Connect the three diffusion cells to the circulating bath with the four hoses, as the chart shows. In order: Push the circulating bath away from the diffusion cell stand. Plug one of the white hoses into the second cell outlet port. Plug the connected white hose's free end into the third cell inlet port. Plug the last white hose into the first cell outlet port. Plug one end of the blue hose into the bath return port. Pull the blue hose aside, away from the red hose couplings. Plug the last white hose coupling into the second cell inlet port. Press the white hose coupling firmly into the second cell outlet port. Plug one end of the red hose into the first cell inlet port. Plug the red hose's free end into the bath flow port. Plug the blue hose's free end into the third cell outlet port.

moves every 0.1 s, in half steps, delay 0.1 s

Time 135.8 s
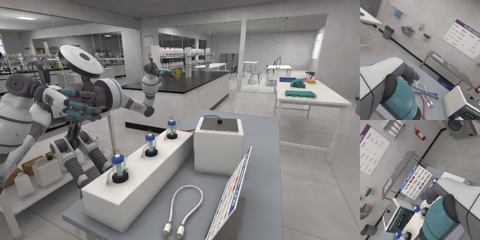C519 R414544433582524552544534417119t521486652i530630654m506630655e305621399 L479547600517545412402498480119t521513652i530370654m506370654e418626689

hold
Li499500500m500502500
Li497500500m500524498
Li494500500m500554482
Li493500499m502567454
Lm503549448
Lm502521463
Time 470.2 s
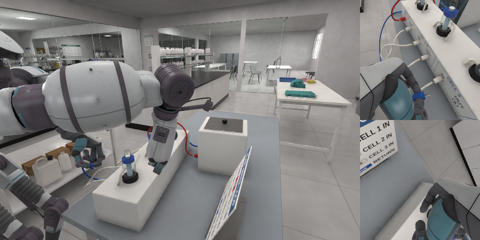C519 R486581382491569572465565433010t524537633i526579636m509554593e390529332 L413604399523580445461456419003t525459633i527427635m509444578e422529510

R500566500 L510558426500480496500
R497554501 L519564447499484497500
R501522503 L526552472
L524538488
L513520499
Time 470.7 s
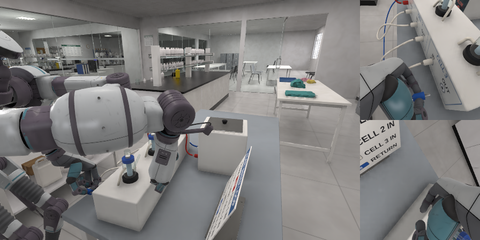C519 R486592382491569572466566433010t524537633i526579636m509554593e390533331 L418617387531580448470456415003t525459633i527427635m509444578e422538494

L504506500501500498500
R498498499500502500500
R499500497
hold
hold
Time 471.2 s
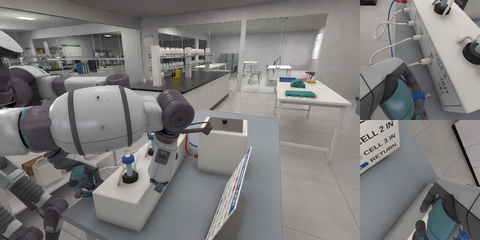C519 R486592382492569572465566433010t524537633i526579636m509554593e390533331 L419618387532579448470457415003t525459633i527427635m509444578e422538493

hold
R501498503
R501498503 L501498503
hold
hold
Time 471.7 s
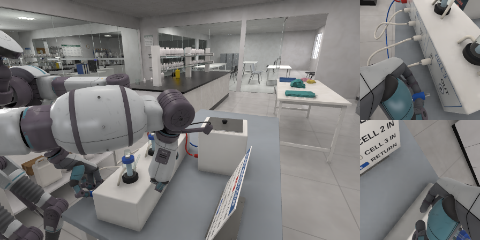C519 R486592382492569572465566433010t524537633i526579636m509554593e390533331 L419618387532579448470457415003t525459633i527427635m509444578e422538494

hold
hold
hold
hold
hold
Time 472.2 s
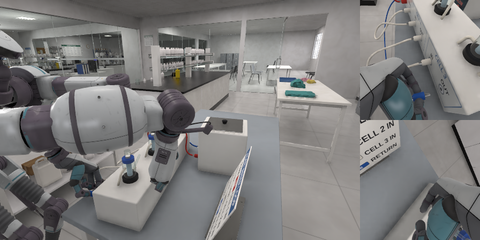C519 R486592382492569572465566433010t524537633i526579636m509554593e390533331 L419618387532579448470457415003t525459633i527427635m509444578e422538494

hold
hold
hold
hold
hold
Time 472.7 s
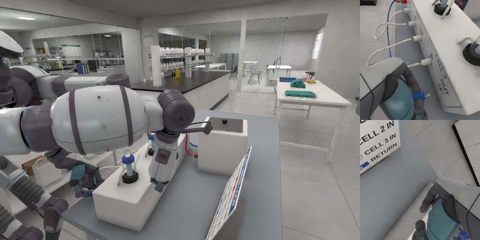C519 R486592382492569572465566433010t524537633i526579636m509554593e390533331 L419618387532579448470457415003t525459633i527427635m509444578e422538494

hold
hold
hold
hold
hold
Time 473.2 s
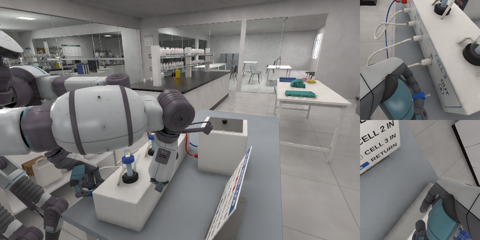C519 R486592382492569572465566433010t524537633i526579636m509554593e390533331 L419618387532579448470457415003t525459633i527427635m509444578e422538494

hold
hold
hold
hold
hold
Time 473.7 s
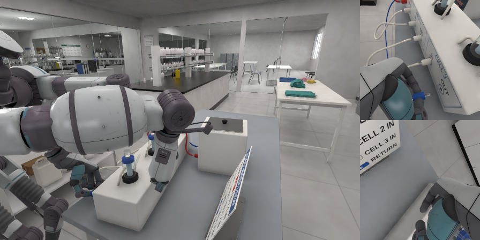C519 R486592382492569572465566433010t524537633i526579636m509554593e390533331 L419618387532579448470457415003t525459633i527427635m509444578e422538494

hold
hold
hold
hold
hold
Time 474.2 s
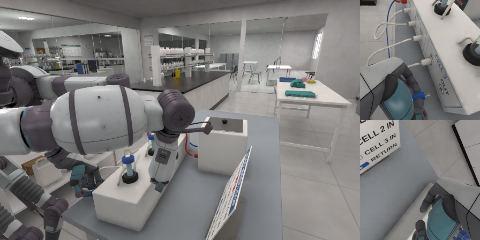C519 R486592382492569572465566433010t524537633i526579636m509554593e390533331 L419618387532579448470457415003t525459633i527427635m509444578e422538494

hold
hold
hold
R499520502 L512502496499496502500
R499538502 L524504494500494504500
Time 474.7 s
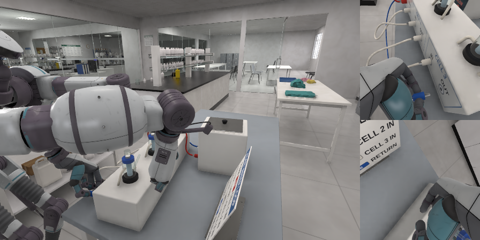C519 R486593383492569572465566433010t524537633i526579636m509554593e390534331 L420618387532579448471456415003t525459633i527427635m509444578e422538494

R500550500 L531504493500494504500
R500548500 L529504492501496503500
R499548502 L522502494499498502500
R499546502 L513500494
R499548502 L510500497
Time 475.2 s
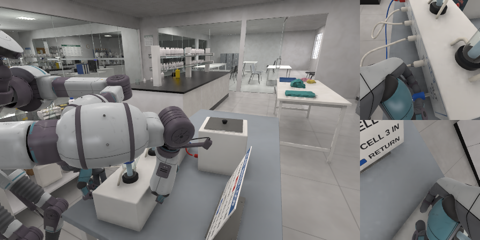C519 R486604383491569572465566433010t524537633i526579636m509554593e391539331 L426619385531580449475456414003t525459633i527427635m509444578e422539493

R499546502 L510500497
R497542503 L510500497
R492536503 L510500497
R488522502
R488510502e494496489
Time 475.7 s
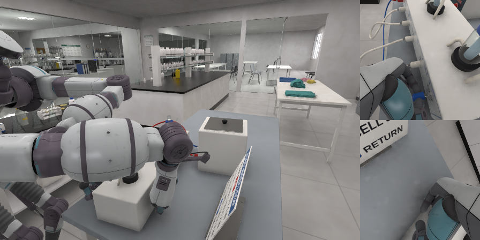C519 R484615384491569572465566433010t524537633i526579636m509554593e390545331 L428619385531580449474456414003t524459633i527427635m509444578e422540493

R493504502
R497502501
hold
hold
hold
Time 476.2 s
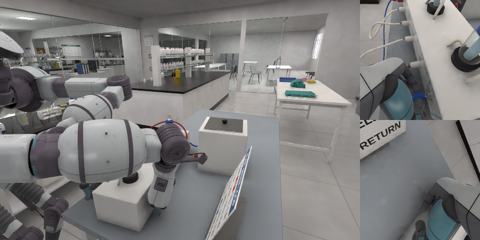C519 R483616384492569572465566433010t524537633i526579636m509554593e390544330 L428619385532580449474456414003t525459633i527427635m509444578e422540493

hold
hold
R501502498
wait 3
R496500500 L509500495504496501500t503482491i503516492m500501501
R491500501 L516500493506494502500t504475486i505522487
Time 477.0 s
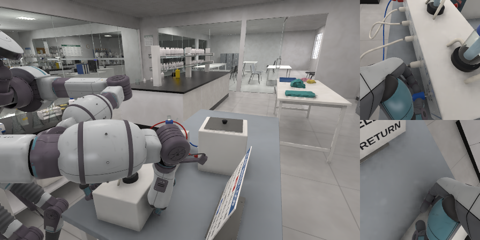C519 R483616384492569572465566433010t524537633i526579636m509554593e390544330 L428619385532580449474456414003t525459633i527427635m509444578e422540493

R491500501 L519498490510492502500t505475486i505523487
R490502503 L518500492513492501500t505474486
R490502505500500500500 L520498493516490498500
R487502506 L523498492519490497500t505475487i505524486m500499499
R484502507m501501501 L523498490519492497500
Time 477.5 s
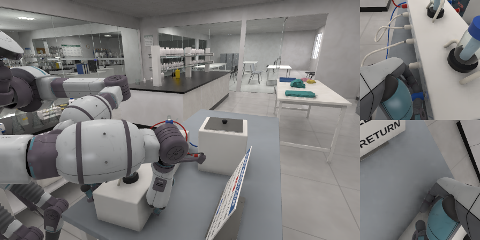C519 R482616384491569572467566432009t524537633i526579636m508554592e389544328 L430618384534585459481464409001t522458632i527427634m509445579e421539486

R483502506m501501502 L521500491519494497500e491510458
R480502507 L522500494517496496500e492520465
R480504507 L521500495512498496500e494522472
R480504507m501502502 L519500495508498497500e496514483
hold
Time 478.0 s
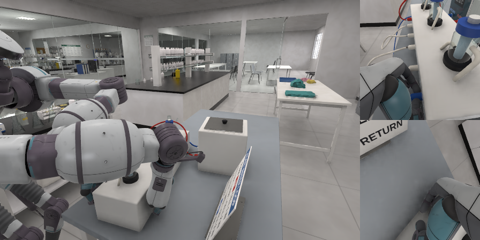C519 R482615384488569572470566432009t524537633i526579636m507553592e388544328 L432618383539588474484478404001t518457631i527427635m509444578e419542476

hold
Rm502502502
R487502506 L518500498t507482492i504519490
R504486500 L508502501t502494498i501507497e502520507
R524462494m502502501 L499502504t500501500i500501500e501538509
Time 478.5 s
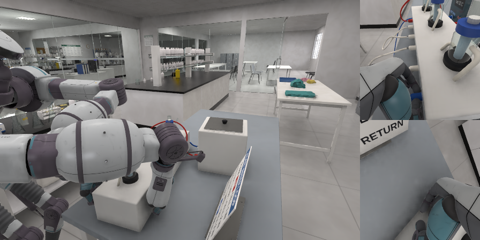C519 R482615384488569572470566431010t524537633i526580636m507555593e389544328 L432618383539588474485479404001t518457631i527427635m509444578e419542476

R524424492m502501500 L493502506i500499500e501532509
R515402495m501500499 L491502505e500514504
R505408498m500499499 Lt500499499i500499499
R501428498m499498499 Lt499501499i499497500
R502460501 Lt501506500i499491500m500501504
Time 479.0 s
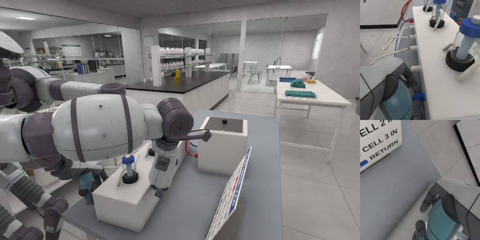C519 R486595383492569572466566433010t524537633i526579636m509555593e390536330 L431618384539588475485479403005t519460632i527426635m509444578e419547478

Lt503512501i498488500m500502509
Lt505511502i499491500m500502509
R500502500 Lt504504501i499496500m499501509
Lm499500506
Lt501498500
